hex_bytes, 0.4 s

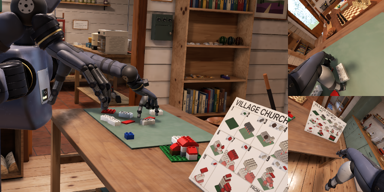R -134 187 851, 0 100 0, 100 0 -2, 96, tips 15 -12 123, 21 106 124, 4 106 125, -13 107 122, -28 104 102. L 44 440 1803, 0 100 0, -82 0 -58, 59, tips 15 4 124, 15 -97 126, 6 -44 74, -10 -40 66, -21 -39 59. Base. Camera 1295, 1 19 98, 100 -5 0

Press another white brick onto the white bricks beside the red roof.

8008008008008008000008008008008008008008008008008008008008008008008028199107FF8017E27A47FE7987FC7F28347F3800800800800800800800800800800800800
